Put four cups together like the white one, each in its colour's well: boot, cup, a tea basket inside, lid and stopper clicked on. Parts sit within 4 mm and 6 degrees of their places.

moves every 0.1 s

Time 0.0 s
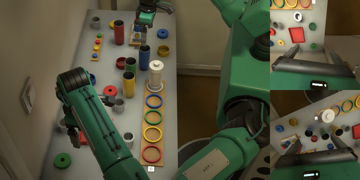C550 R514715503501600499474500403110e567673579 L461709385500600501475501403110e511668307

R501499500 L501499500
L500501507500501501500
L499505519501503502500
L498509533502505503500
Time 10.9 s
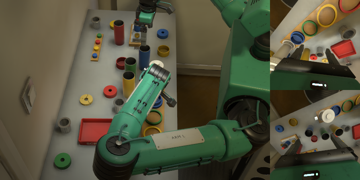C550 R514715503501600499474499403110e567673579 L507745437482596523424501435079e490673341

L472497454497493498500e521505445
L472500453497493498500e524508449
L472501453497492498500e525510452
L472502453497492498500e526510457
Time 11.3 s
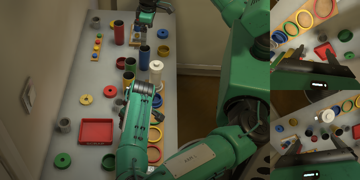C550 R514714503501600499474500403110e567673579 L495745416483597518432501427079e501676317

L472505454497493498500e526510462
L473507455497493498500e526510465
L473510455497493498500
L474514457498493499500
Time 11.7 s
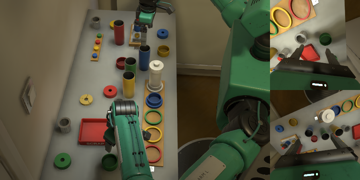C550 R514715503501600499474500403110e567673579 L482749396485598512440501420079e513681301

L481518467498495499500
L489518480498497499500
L495515492499498500500
L499510498
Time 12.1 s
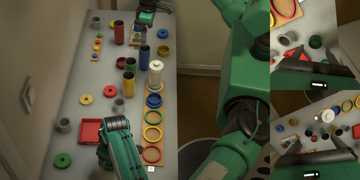C550 R514715503501600499474500403110e566673579 L478756388486598510443500418079e517686296

L501504500
hold
hold
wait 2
L501498502
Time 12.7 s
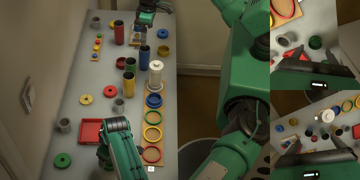C550 R514715503501600499474500403110e566673579 L478757388485598510443500418079e517686296

hold
hold
hold
L501510500
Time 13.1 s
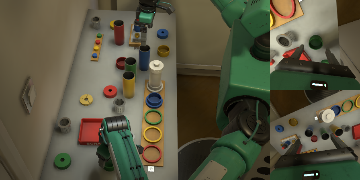C550 R514715503501600499474500403110e566673579 L477758388485598510443500418079e517686297

L501520500e495503504
L501520500
L501515500
L501510500
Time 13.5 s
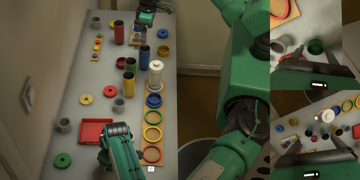C550 R514715503501600499474500403110e566672579 L478766388485598510443500418079e516688298

L500505500500500500473
L501502500
hold
L501500500
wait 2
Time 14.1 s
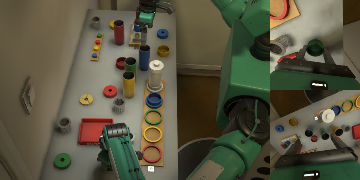C550 R514715503501600499474500403110e566672579 L477767388485598510443500418058e515689298

hold
hold
L501487501
L502473505500501500500
L504463516500503500500
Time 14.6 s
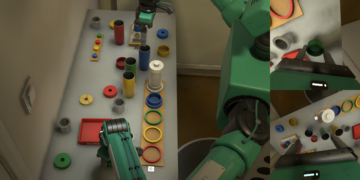C550 R514715503501600499474500403110e566672579 L478760390486598510443500418058e516687298

L507460527500505500500e485481518
L512467538499506500500e476479529
L517477545500507500500e473482534
L522486548500508500500e471487539
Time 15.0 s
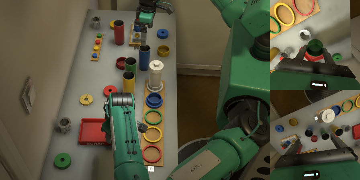C550 R514715503501600499474500403110e566673579 L483747407486598511435500424058e507679308

L526492547500509500500e472489541
L532497544501509500500e475492543
L537501541501509500500e478493542
L540504536500509500500e480494543
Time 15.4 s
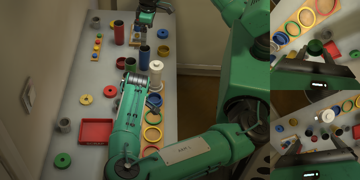C550 R514715503501600499474500403110e566673579 L498747427488598513425499434058e495674327

L543506532500509500500
L545510527501509500500
L545515522501508500500
L535519515500506499500
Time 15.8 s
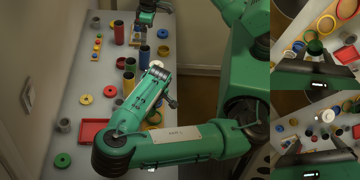C550 R514715504501600499474500403110e566673579 L516752439489598514417499444058e488674346

L522520508500504499500
L511515503
L504510500e498504505
hold
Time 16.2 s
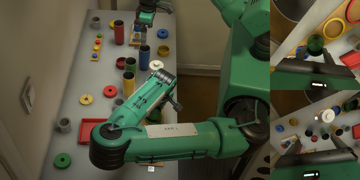C550 R514715503501600499474500403110e566673579 L520759440491598515416500446058e485678353

hold
hold
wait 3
L500500498
hold
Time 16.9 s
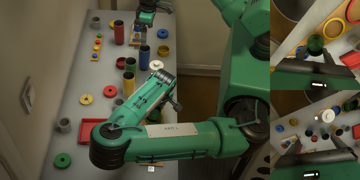C550 R514715504501600499474500403110e567672579 L520759440491598515416500446058e485678352

hold
hold
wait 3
L501505499
L501511500
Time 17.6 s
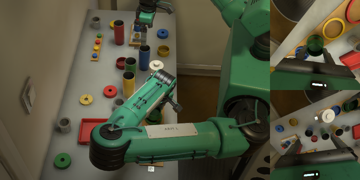C550 R514715504501600499474500403110e566672579 L520760440491598515416500446058e485679352

L501512500
L501510499
L501507499
L501505499
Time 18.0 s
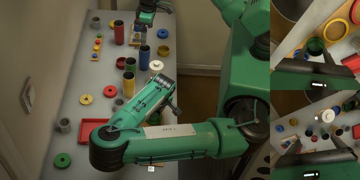C550 R514715504501600499474500403110e566672579 L520764440491598515416500446058e484682353

L501503499
hold
hold
L501500500500499500512
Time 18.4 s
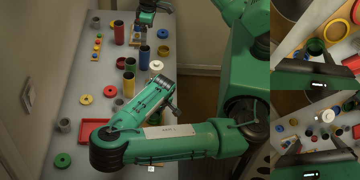C550 R514715504501600499474500403110e566672579 L520765440491598515416500446058e484683353

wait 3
L501499499
hold
hold
R506505507500497501500 L499487498
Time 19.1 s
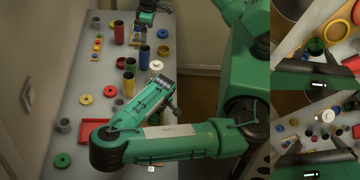C550 R514715504501600499474500403110e567672579 L520765440491598515416500445070e484683354

R512512516500494503470 L496473496
R517518524500492504500 L486466488500497500500
R521522529500490504500 L474464479500495500500
R522524531501489505500 L467466472500494500500e520482452
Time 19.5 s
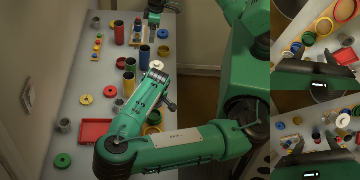C550 R522724515495600499488498401080e580680586 L512750433490598514419500441070e489675342

R522525531501489505500 L465470468500493500500e523485452
R521525530501489504500 L466473466500493501500e524492453
R520526530500489504500 L467474463500493501500
R520529528500489504500 L469475461499492500500
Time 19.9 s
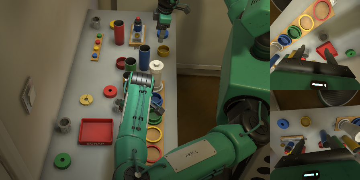C550 R531736529488599497506498400080e602689592 L497738417488598513426500433070e500671320

R519532526501491504500 L470476460499492500500
R515536522501492504500 L472477458500492500500
R512538518500493503500 L474477456500492500500
R508533511 L477478454499492501500e529503469
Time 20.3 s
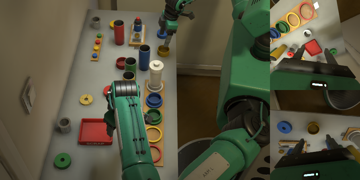C550 R537752538483598496517499401080e621695593 L485728398487598512435501424070e512674303

R504525505500499501500 L478479452499492501500
R502516501 L481481451499492500500
R501509500 L484483449499492500500
R501503500 L486486448500492500500
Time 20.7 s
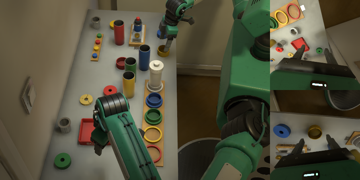C550 R538758539482598496518499402080e624696593 L477721379486599510443500418070e526678291

R501501499 L489491449500492500500
L493501461499494500500
L496509476499497501500
L499508489
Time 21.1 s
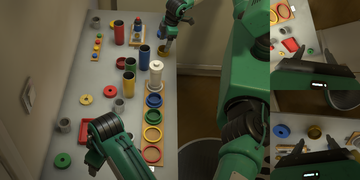C550 R538759539483598496518499402080e624696593 L474721361485598509451500413070e536685284

hold
L501499500500499500500
hold
R501499500
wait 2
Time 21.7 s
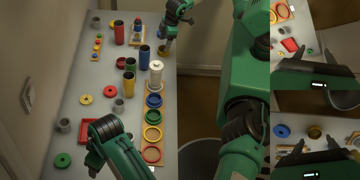C550 R538759539483598496518499402080e624696593 L474721361485598508451500413070e537685283

R501499500 L501499501
R502498500
hold
hold
hold
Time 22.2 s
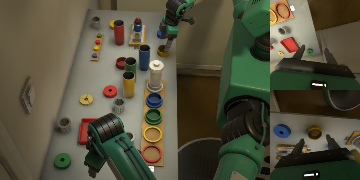C550 R538758539482598496517499402080e624696593 L474721361485598508451500413070e537685283

R501510499500499500500
R501519499
R501520499
R501515499
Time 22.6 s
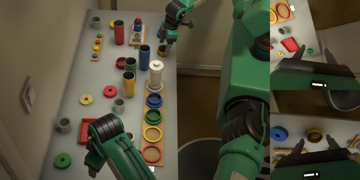C550 R538765539483598496518499402080e623697593 L474721361485598508451500413070e537685283

R501509500
R501505500500500500473
R501503500
hold
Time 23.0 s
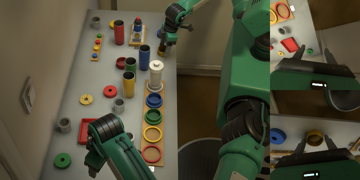C550 R538768539483598496518499402059e623698593 L474721361485598508451500413070e537685283

hold
hold
R501500500500500500494
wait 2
R501487499
R500472498
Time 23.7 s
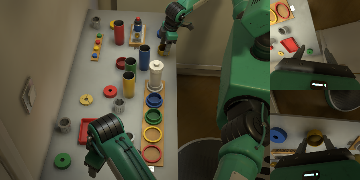C550 R538766538483598496518499402059e623698593 L474721361485598508451500413070e537685283

R499458495500499500500
R497450491e491489501 Le499500501
R494448486500498500500
R491450480500497500500 L501500500
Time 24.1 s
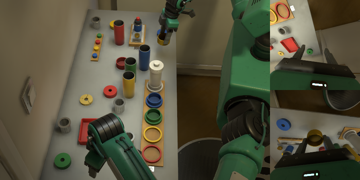C550 R536743534483598495521499402059e620694593 L474721361485598508451500413070e537685283

R488456473500496500500
R485461466500496500500
R484467460500495500500
R484473456500494500500e443477489
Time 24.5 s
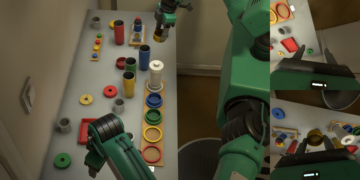C550 R529727518483598495528499404059e600687592 L474722362485598508451500413070e537685283

R484480452500494500500
R485485450500494500500
R486491449499493500500
R487494447499493501500e445485473
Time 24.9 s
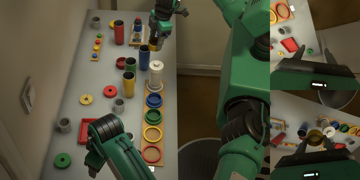C550 R523722499485599493536499407059e574678584 L474722361485598508451500413070e537685283

R489498447500493501500e446485468
R491500447500493500500e449489467
R492503446499493500500e451493463
R494505446499494501500e455494462
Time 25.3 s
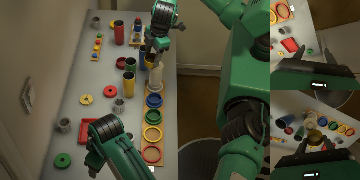C550 R518722475485599492545500411059e551673568 L474722361485598508451500413070e537685283

R496506447499494501500e458496458
R498507448499493500500e461498457 Le500496502
R500510447499493500500e464500455
R501513448500493500500
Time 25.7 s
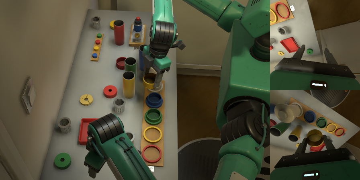C550 R517726448486599490555499416059e534671548 L474722361485598509451500413070e537684283

R502517450500494500500
R504520451499494501500
R505526454499494501500
R506532459499495500500
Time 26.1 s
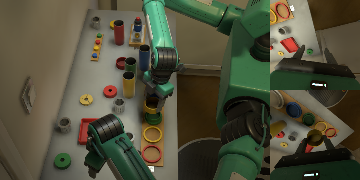C550 R518737427487599489562499422059e521675527 L474722361485598509451500413070e537684283

R505539468499496500500
R504544477
R503540488e493520484
R502531497500499500500
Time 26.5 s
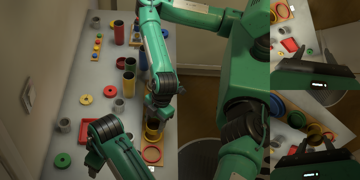C550 R519755418487599488565499424059e516684515 L474722361485598509451500413070e537684283

R501519501
R501511501
hold
R501501501
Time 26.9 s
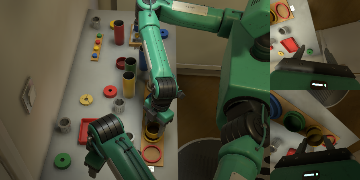C550 R519759418488599488565499424059e516688514 L474722361485598509451500413070e537684283

hold
hold
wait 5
R502499501
hold
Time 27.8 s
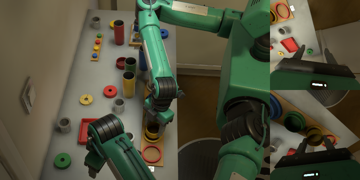C550 R519760418488599488565499424059e516688514 L474722361485598509451500413070e537684283

R501499501
hold
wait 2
R500505501
R500511501500501501500
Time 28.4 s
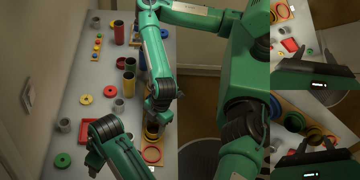C550 R519761418488599488565499424059e516688515 L474722361485598509451500413070e537684283

R500512501
R501509501
R501507501
R501506500
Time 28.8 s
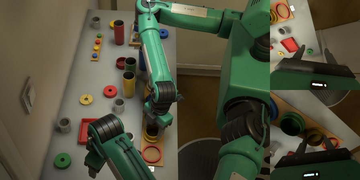C550 R519766418487598489564500424059e516691514 L474722361485598509451500413070e537684283

R501503500
hold
hold
R501500501500500500512
hold
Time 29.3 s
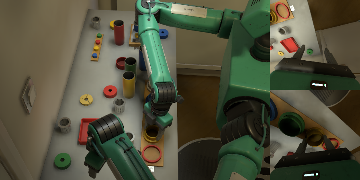C550 R519766418487598488564499424062e515691514 L474722361485598509451500413070e537684283

hold
hold
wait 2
R501486501
R501473503
